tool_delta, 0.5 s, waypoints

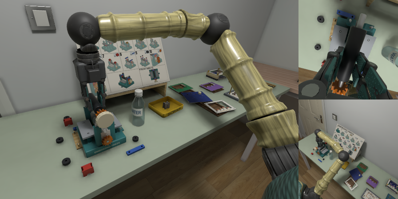R -177 279 459, -1 100 0, 84 1 54, 30. Base. Camera 458, 2 49 87, 100 -5 0

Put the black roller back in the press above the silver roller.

R501509555499500500490 B501500500
